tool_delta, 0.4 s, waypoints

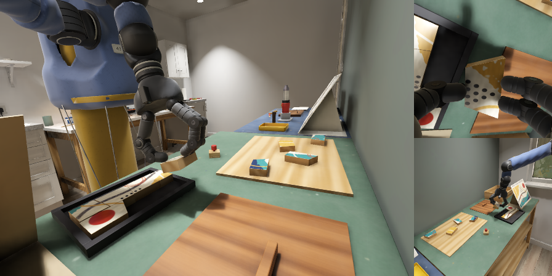R -76 137 386, 24 94 -23, 92 -30 -24, 42, tips 0 -33 159, 15 32 160, -15 32 160. Camera 242, -2 25 97, 100 7 0

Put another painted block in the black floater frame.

R467431516535511536485t500507497i500495498m500495498
